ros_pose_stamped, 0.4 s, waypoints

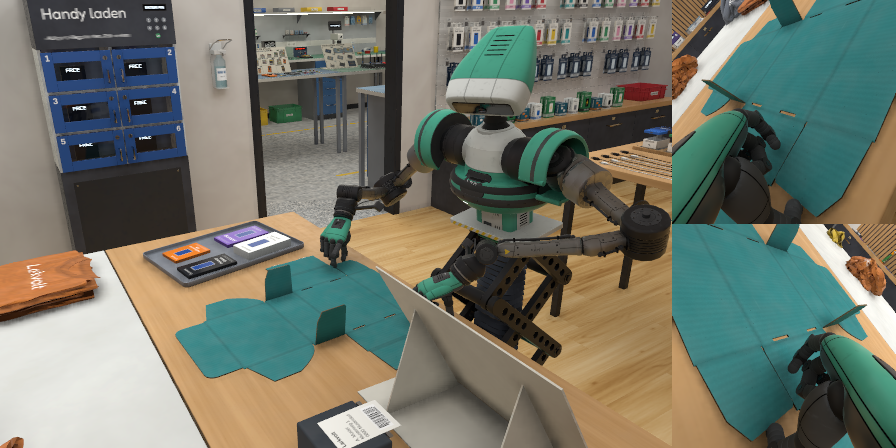R 465 -189 9, 11 7 -99, 82 56 13, 38, tips 12 10 113, 15 82 112, 6 44 74, -10 40 66, -21 39 60. L 470 190 9, 10 -7 -99, -81 58 -13, 38, tips 13 -10 113, 15 -81 113, 6 -44 74, -10 -40 66, -21 -39 60. Base. Camera 1305 1065 706, -52 -78 -35, -83 56 -2
right_pose: {position: {x: 0.4651, y: -0.1887, z: 0.0089}, orientation: {x: 0.466, y: 0.882, z: 0.055, w: 0.032}}
right_gripper: {position: 0.0378}
right_thumb: {thumb_x: 0.0125, thumb_y: 0.0098, thumb_z: 0.1125}
right_index: {index_x: 0.0150, index_y: 0.0816, index_z: 0.1123}
right_middle: {middle_x: 0.0061, middle_y: 0.0436, middle_z: 0.0740}
right_ring: {ring_x: -0.0097, ring_y: 0.0400, ring_z: 0.0664}
right_little: {little_x: -0.0215, little_y: 0.0393, little_z: 0.0598}
left_pose: {position: {x: 0.4697, y: 0.1904, z: 0.0088}, orientation: {x: -0.458, y: 0.887, z: -0.055, w: 0.031}}
left_gripper: {position: 0.0380}
left_thumb: {thumb_x: 0.0130, thumb_y: -0.0096, thumb_z: 0.1128}
left_index: {index_x: 0.0153, index_y: -0.0814, index_z: 0.1128}
left_middle: {middle_x: 0.0064, middle_y: -0.0437, middle_z: 0.0739}
left_ring: {ring_x: -0.0096, ring_y: -0.0399, ring_z: 0.0659}
left_little: {little_x: -0.0214, little_y: -0.0392, little_z: 0.0597}
base: {forward: 0.0000, left: 0.0000, turn_left: 0.000}

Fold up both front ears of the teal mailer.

right_pose: {position: {x: 0.4632, y: -0.1785, z: 0.0361}, orientation: {x: 0.469, y: 0.881, z: 0.059, w: 0.030}}
right_gripper: {position: 0.0228}
right_thumb: {thumb_x: 0.0238, thumb_y: 0.0148, thumb_z: 0.1106}
right_middle: {middle_x: 0.0061, middle_y: 0.0436, middle_z: 0.0741}
right_little: {little_x: -0.0213, little_y: 0.0393, little_z: 0.0599}
left_pose: {position: {x: 0.4683, y: 0.1793, z: 0.0371}, orientation: {x: -0.460, y: 0.885, z: -0.061, w: 0.029}}
left_gripper: {position: 0.0230}
left_thumb: {thumb_x: 0.0242, thumb_y: -0.0157, thumb_z: 0.1109}
left_little: {little_x: -0.0212, little_y: -0.0392, little_z: 0.0598}
base: {forward: 0.0000, left: 0.0001, turn_left: -0.001}
